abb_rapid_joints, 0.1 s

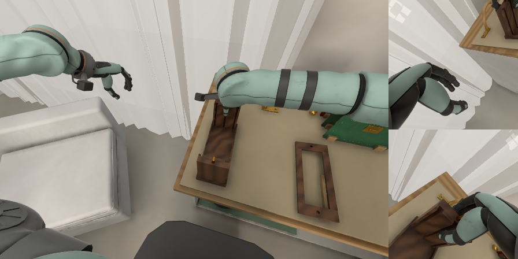R joints 94 27 -83 93 79 -94 121, 530 45 116, 0 0 -100, 100 0 0, 32, tips 13 17 105, 18 62 105, 4 61 105. L joints 34 105 -30 123 97 -50 39, 454 354 188, 1 0 -100, -96 29 -1, 29, tips 13 -19 105, 20 -60 105, 5 -60 105. Torso joints 227. Base. Head 16 47. Camera 143 25 539, 54 19 -82, 28 -96 -4
T_ROB_R: MoveAbsJ [94.3,26.9,-82.7,92.8,79.0,-94.4,121.0], vmax, fine, tool0;
T_ROB_R: g_MoveTo 31.6;
T_ROB_R: Set_thumb [13.2,17.2,104.9];
T_ROB_R: Set_index [17.9,61.7,105.0];
T_ROB_R: Set_middle [4.1,61.1,105.1];
T_ROB_L: MoveAbsJ [34.2,104.9,-29.6,122.6,97.5,-50.1,39.3], vmax, fine, tool0;
T_ROB_L: g_MoveTo 28.5;
T_ROB_L: Set_thumb [12.8,-18.7,104.6];
T_ROB_L: Set_index [20.1,-59.7,105.2];
T_ROB_L: Set_middle [5.5,-59.8,105.0];
Set_torso [226.5];
Set_base [0.0,0.0,0.0];
Set_head [16.4,46.9];

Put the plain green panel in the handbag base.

T_ROB_R: g_MoveTo 34.9;
T_ROB_R: Set_thumb [13.2,15.3,103.9];
T_ROB_R: Set_index [17.9,62.4,105.0];
T_ROB_R: Set_middle [4.1,62.4,105.0];
T_ROB_L: g_MoveTo 28.1;
T_ROB_L: Set_thumb [12.9,-18.6,104.7];
T_ROB_L: Set_index [20.0,-59.1,105.7];
T_ROB_L: Set_middle [5.5,-59.7,105.1];
